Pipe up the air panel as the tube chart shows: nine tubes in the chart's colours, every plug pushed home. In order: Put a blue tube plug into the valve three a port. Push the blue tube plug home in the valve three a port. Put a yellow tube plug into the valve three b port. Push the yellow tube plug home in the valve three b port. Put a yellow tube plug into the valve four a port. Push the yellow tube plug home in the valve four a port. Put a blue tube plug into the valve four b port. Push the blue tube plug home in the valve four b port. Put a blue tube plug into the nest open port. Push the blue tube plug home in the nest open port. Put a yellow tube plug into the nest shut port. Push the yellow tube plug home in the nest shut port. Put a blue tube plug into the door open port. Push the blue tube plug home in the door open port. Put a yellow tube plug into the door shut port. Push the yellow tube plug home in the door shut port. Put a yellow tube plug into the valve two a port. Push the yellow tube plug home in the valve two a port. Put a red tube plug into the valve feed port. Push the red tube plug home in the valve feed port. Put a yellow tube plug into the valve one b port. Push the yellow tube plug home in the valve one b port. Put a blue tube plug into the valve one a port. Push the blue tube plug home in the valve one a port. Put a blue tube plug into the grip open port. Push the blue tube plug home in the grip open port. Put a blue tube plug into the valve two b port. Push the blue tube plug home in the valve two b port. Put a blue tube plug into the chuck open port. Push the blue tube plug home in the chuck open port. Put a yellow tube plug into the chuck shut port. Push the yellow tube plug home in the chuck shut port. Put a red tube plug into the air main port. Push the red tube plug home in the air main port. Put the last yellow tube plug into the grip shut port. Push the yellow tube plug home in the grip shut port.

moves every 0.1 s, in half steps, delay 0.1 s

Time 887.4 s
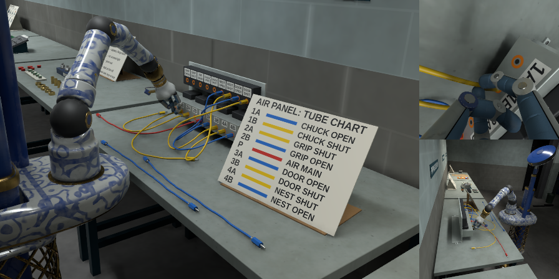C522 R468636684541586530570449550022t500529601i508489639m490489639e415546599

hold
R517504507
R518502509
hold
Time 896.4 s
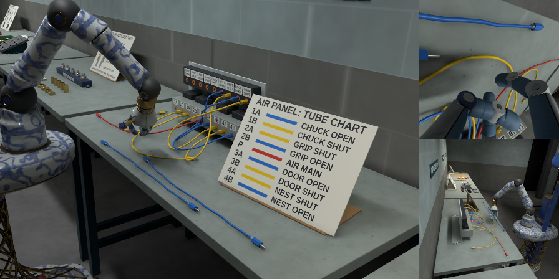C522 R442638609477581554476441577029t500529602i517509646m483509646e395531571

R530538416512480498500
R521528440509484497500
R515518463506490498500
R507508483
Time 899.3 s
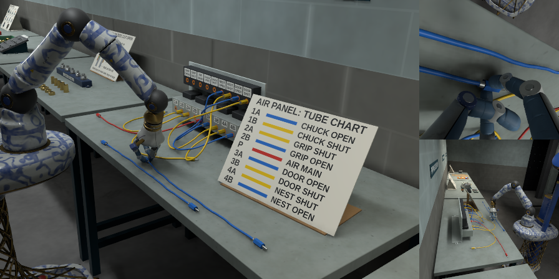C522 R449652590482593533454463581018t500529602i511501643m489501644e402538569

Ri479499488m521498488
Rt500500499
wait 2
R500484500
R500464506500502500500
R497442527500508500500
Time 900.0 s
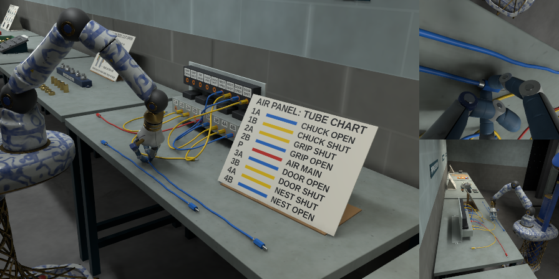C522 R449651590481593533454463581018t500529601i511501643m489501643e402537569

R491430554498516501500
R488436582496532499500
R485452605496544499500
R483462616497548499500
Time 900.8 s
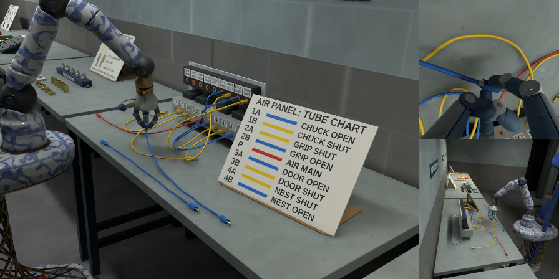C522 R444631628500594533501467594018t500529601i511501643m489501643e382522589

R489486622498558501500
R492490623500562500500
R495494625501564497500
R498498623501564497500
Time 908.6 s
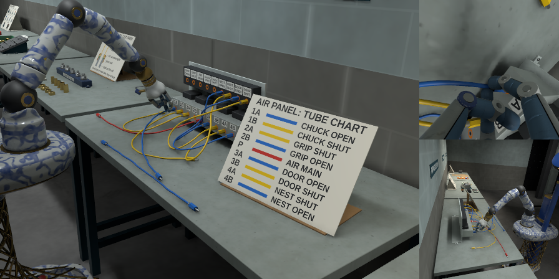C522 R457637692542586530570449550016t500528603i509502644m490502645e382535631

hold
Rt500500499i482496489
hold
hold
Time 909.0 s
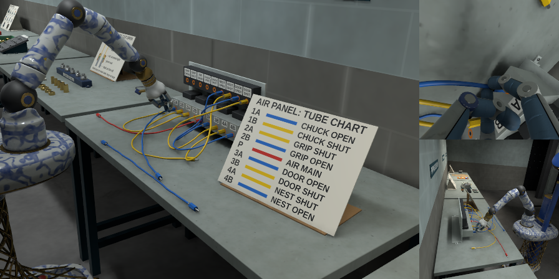C522 R457637692542586530570449550015t500528602i509502644m490502644e382535631

hold
hold
R505500502
R511500507
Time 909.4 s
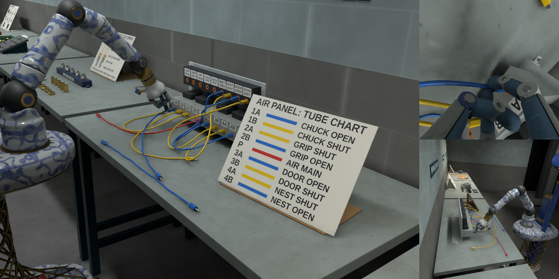C522 R457637692542586530570449550015t500528602i509502644m490502644e382535631

R517500511
R520500514
R522500516
R522500516t500500499i483504493m518504492
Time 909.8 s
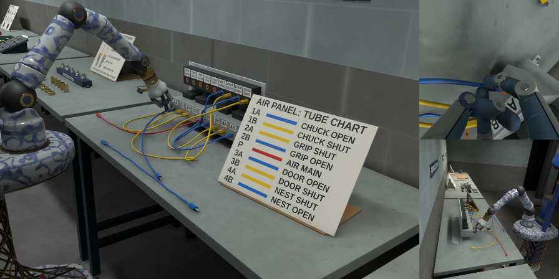C522 R459637693541586529570449550019t500528602i508492640m490493641e383537632

R522502516m518507494
R523502517i482507494m519507493
hold
Rt500500501
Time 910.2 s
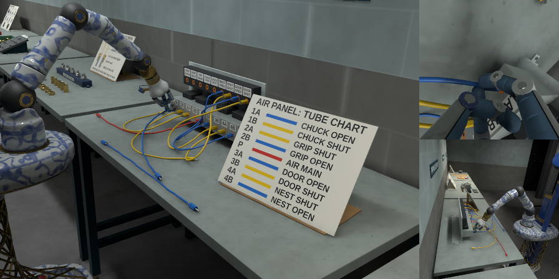C522 R460637694541586529570450550023t500528601i508487638m490488639e384538632

hold
hold
R519502512
R522502514
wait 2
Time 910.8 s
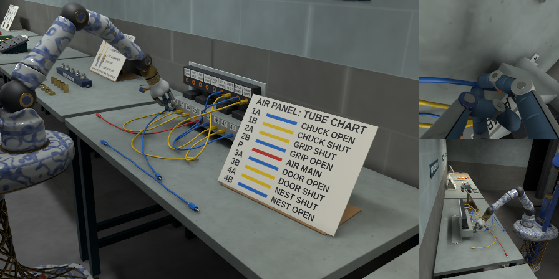C522 R461636694541587529570450551024t500528602i508486638m490487638e385538632

hold
hold
R502506499
R490508491
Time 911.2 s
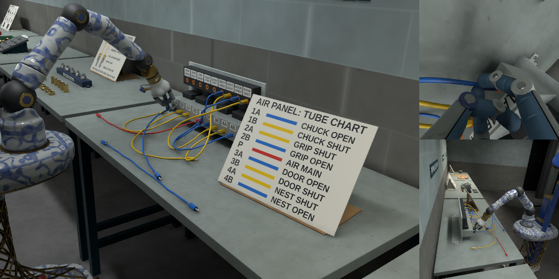C522 R461636695541586529570450550023t500528602i508487638m490488639e385538633

R485508488
R489508491502500499500
R494506496
hold
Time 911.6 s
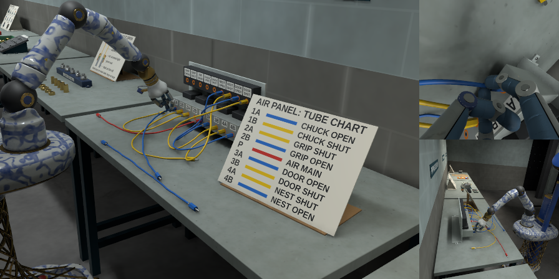C522 R459637693542586530570448550015t500528602i508498643m491499643e383536631

hold
hold
Rt500500499i502503500m499503500
Ri509505499m491505499
Ri509505499
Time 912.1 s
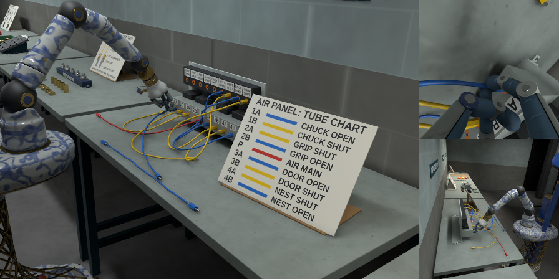C522 R459637693542586530570448550015t500528602i509500644m490500643e383536631

R500502500i509504499m491504499
Rt500500501i507506502m493506502
Rt500500502i502505504m498505504
Ri499504504m502504504
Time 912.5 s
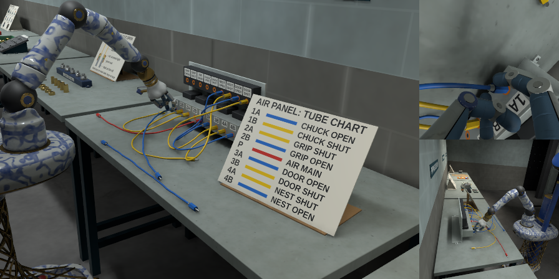C522 R458638693542586530570448550031t500528601i519506643m480507643e383536631

Ri497502502
hold
hold
Rm501500500
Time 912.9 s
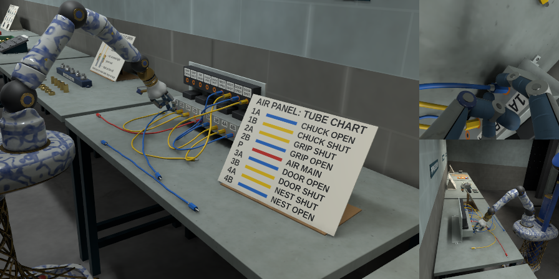C522 R458638693542586530570448550029t500528603i517510646m483509646e383536631

hold
R500498500
R500488500e500490500
R500472500e500474500
R500460500e500460500
R500456500e500456500
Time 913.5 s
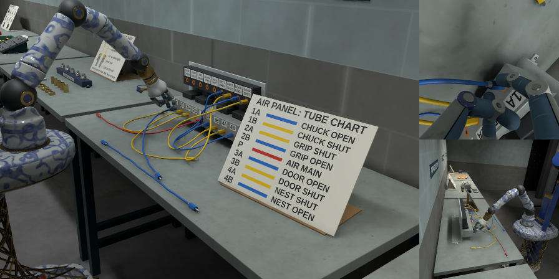C522 R458635693542586530570448550029t500528603i517510646m483510646e383533631

R500462500e501460502
R500474500e501474502
hold
hold
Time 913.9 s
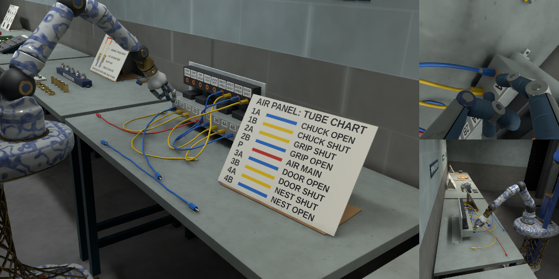C522 R458627693542586530570448550029t500528603i517510646m483510646e383525631

hold
hold
R487498488496492501500
R471498472491484505500
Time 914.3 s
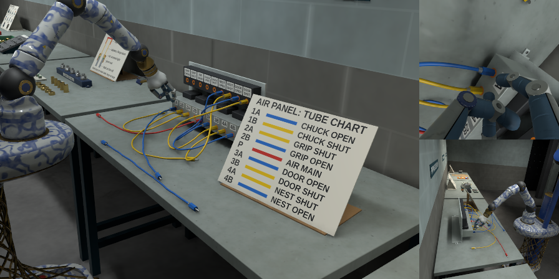C522 R458627693542586530570448550029t500528603i517510646m483510646e383526631

R448496448484472510500
R430496431479460514500
R417496419476450517500
R413496414479446518500
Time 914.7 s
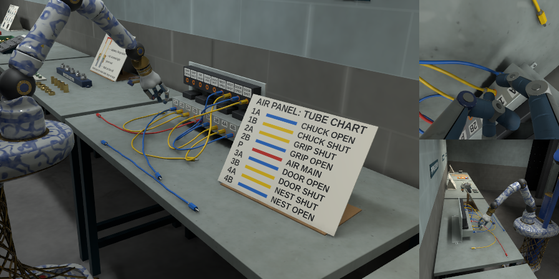C522 R448627683532590528561458567029t500528603i517510646m483510646e383520622

R415504413481444519500
R420512416488444519500
R431518422498444520500
R442520431508442518500
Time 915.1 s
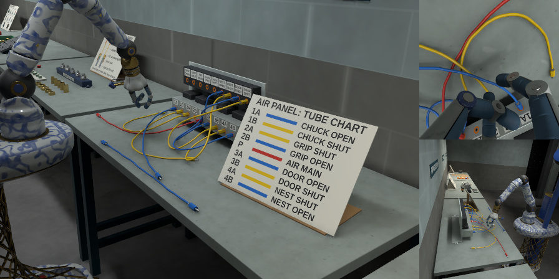C522 R431628665511596525533473590029t500528603i517510646m483510646e382513606

R452526434516442516500
R454532435519442512500
R454534435523444511500
R454536435527446510500e549532415
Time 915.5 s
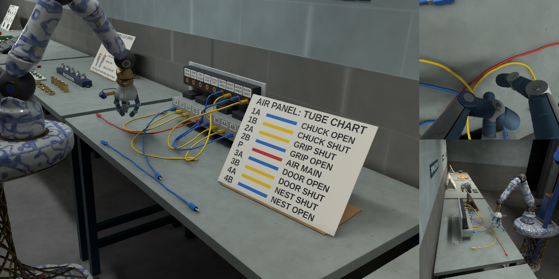C522 R419633651490594533498467594029t500528603i517510646m483510646e388514591

R454536434530446507500
R454536435532448506500
R459532442531454504500
R464528451528462503500
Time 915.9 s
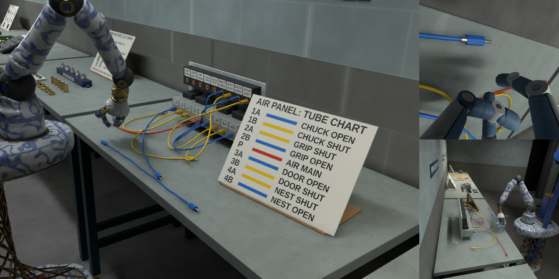C522 R409640638471585544466448578029t500528603i517510646m483510646e398522572

R473520465520472502500
R484512478513484500500
R492506490506492500500
hold
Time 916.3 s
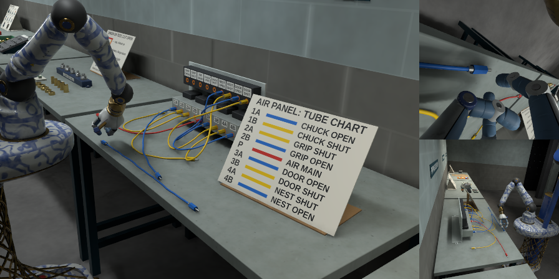C522 R403645630460577550452436559029t500528603i517510646m483510646e402531558

hold
hold
R503508497486498490500
R505518496473496478500
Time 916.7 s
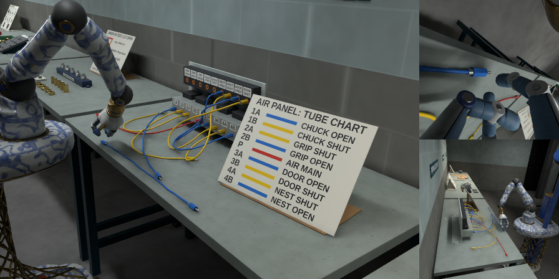C522 R403645630459576550451435559029t500528603i517510646m483510646e402531558

R504526499467496473500
R503528497470496474500
R503522497479496482500
R502514499489498491500
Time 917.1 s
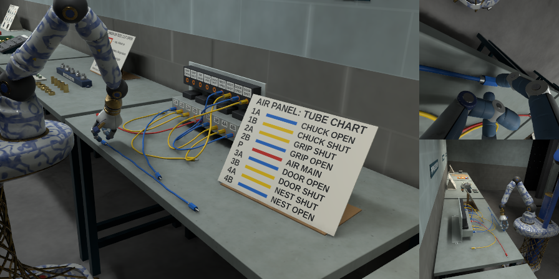C522 R404650629472590533441457568029t500528603i517510646m483510646e400524573

R500508500
hold
hold
hold
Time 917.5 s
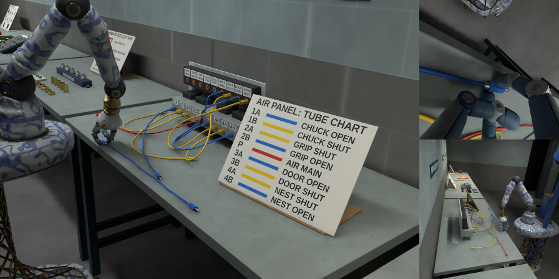C522 R404653628475593528438462569029t500528603i517510646m483510646e400523578

Ri491495501m509495501
Ri484491492m517491492
Ri483490491m518490490
Ri482490489m518489489
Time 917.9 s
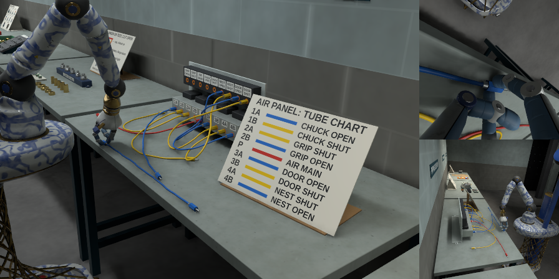C522 R404652628475593528438463569019t500528603i512503645m488504645e400523578

Ri480494488m519493488
Ri479497488m521496488
hold
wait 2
R500484500
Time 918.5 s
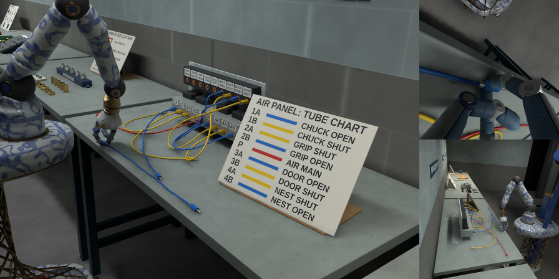C522 R404652628475593528438463569018t500528603i511501644m489502644e400523578

R499464504500502500500
R497442522499508498500
R494430544497518499500
R489434572496538499500
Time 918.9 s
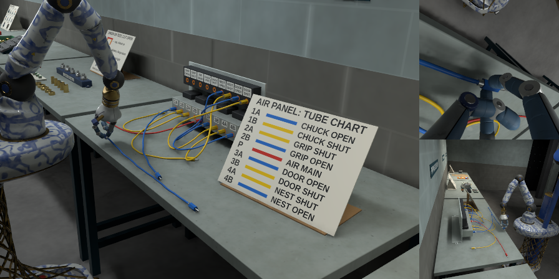C522 R404644631477593528441464572017t500528603i511501644m489501644e394518578

R486444594496556499500
R486452606497564499500
R490452611499564498500
R501448608499566498500
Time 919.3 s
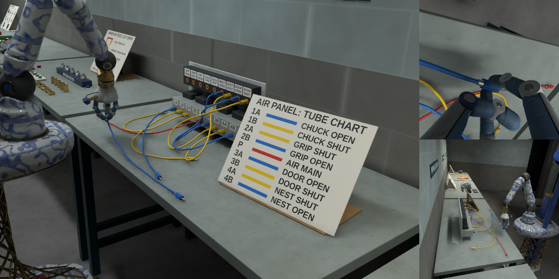C522 R401632651490594531473467590018t500528603i511501644m489501644e379510589

R516444602500570500500
R531442589500572500500
R542442579498574501500
R553442568498574501500
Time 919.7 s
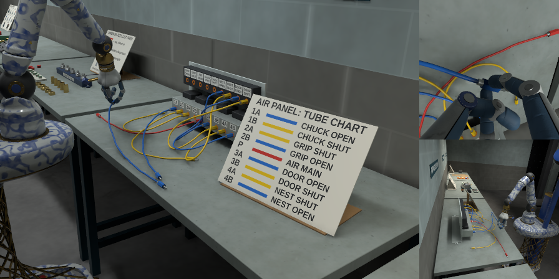C522 R407619672508595530526469592017t500528603i511501644m490501644e368507602

R562442563499576498500
R570444554502576495500
R575448550504570494500
R589454543503550497500
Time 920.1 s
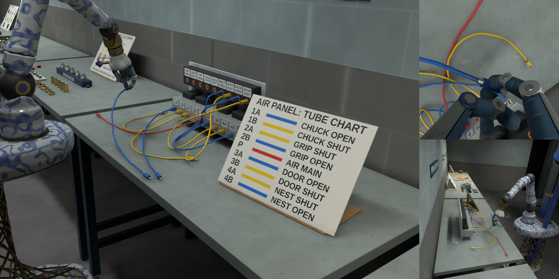C522 R421607684523595522568468566017t500528603i511501644m490501644e368509611

R602460539502528499500
R614468530500512500500
R617476527498506501500
R620486524497504503500
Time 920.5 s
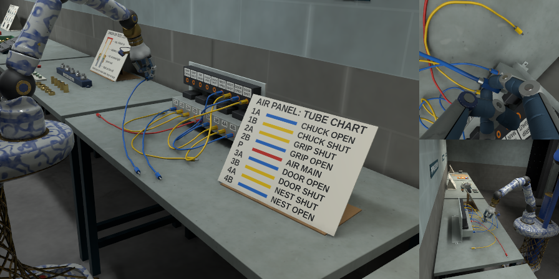C522 R444600691525595518576469557017t500528603i511501644m490501644e380517619

R615496526
R597520530
R572540532
R545542527
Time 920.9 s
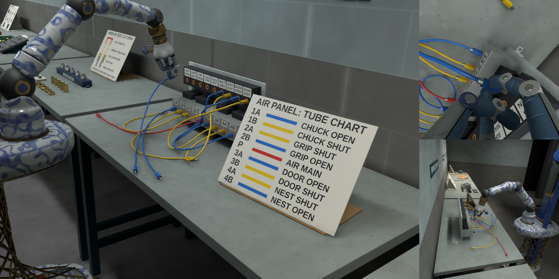C522 R462602696523596517578471556017t500528603i511501644m490501644e392528626

R525530517
R511514507
R503504503500500500500
hold
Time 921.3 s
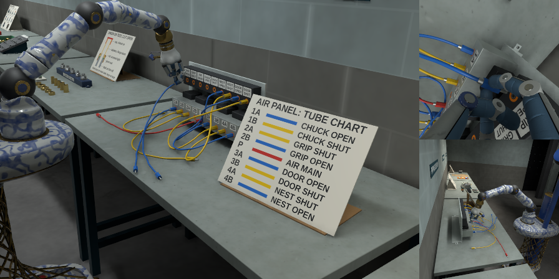C522 R468607700524596517578471556017t500528603i511501644m490501644e397537631

hold
hold
hold
hold
hold
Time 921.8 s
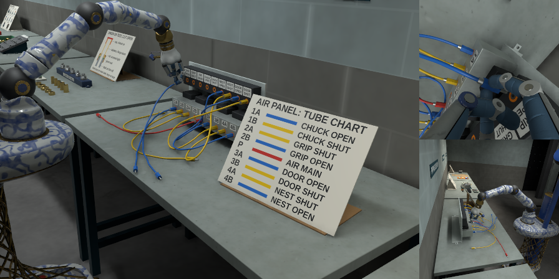C522 R467607700524596517578471556017t500528603i511501644m490501644e397537631

hold
R507500502501500497500
R514500504
R517502505
R515502506502500499500
